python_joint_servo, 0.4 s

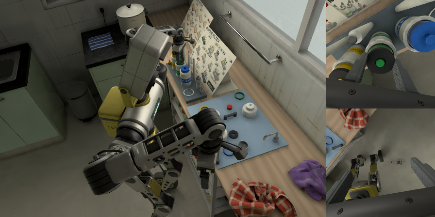R joints -16 138 44 92 -42 102 -146, 368 -270 479, 0 0 -100, 0 -100 0, 110. L joints 76 136 -92 96 -81 77 -50, 56 645 172, 0 0 -100, -16 -99 0, 48. Torso joints 446. Base. Camera 412 -639 1158, -26 63 -74, 96 26 -12
right.servo_j([-0.284, 2.406, 0.762, 1.612, -0.742, 1.784, -2.557])
right.gripper.move(0.110)
left.servo_j([1.328, 2.366, -1.612, 1.669, -1.414, 1.342, -0.879])
left.gripper.move(0.048)
torso.move(0.446)
base.move(0.000, 0.000, 0.000)

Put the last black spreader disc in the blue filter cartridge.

left.servo_j([1.322, 2.370, -1.601, 1.671, -1.409, 1.349, -0.871])
left.gripper.move(0.066)
